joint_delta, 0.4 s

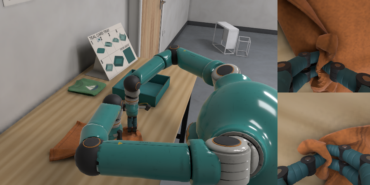R joints 94 68 -75 115 86 -81 -43, 449 -190 814, -1 -1 -100, -37 93 0, 0, tips 0 -5 138, 12 9 141, -12 10 142. L joints 104 38 -77 99 -96 86 -29, 464 7 824, 1 1 -100, -37 -93 -1, 0, tips 0 4 141, 12 -8 145, -12 -8 145. Torso joints 408. Base. Camera 157 741 1548, 24 -84 -48, -96 -29 3

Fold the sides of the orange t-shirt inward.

R501495500502498498507500t500516493i500484495m500484494 L500500500500500500499500t500481488i500519490m500519490 B500500500
